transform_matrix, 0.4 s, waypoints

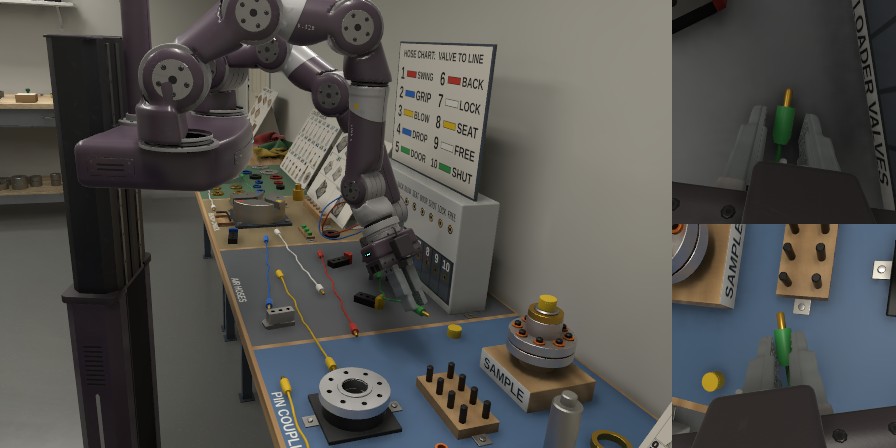R 473 -234 122, 43 -39 -81, -81 -56 -16, 14. L 453 129 17, 1 51 -86, 100 -2 0, 30. Base. Camera 297 -1110 550, 3 95 -31, 100 -2 4
right matrix: 0.393 -0.814 0.429 0.473 -0.730 -0.559 -0.392 -0.234 0.559 -0.159 -0.814 0.122; gripper: 0.014
left matrix: 0.020 1.000 0.009 0.453 0.859 -0.022 0.512 0.129 0.512 -0.002 -0.859 0.017; gripper: 0.030
base: 0.000 0.000 0.000

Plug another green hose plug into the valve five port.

right matrix: 0.395 -0.812 0.429 0.473 -0.727 -0.562 -0.395 -0.234 0.562 -0.156 -0.812 0.121; gripper: 0.000
left matrix: 0.021 1.000 0.009 0.453 0.860 -0.023 0.510 0.129 0.510 -0.003 -0.860 0.016; gripper: 0.001
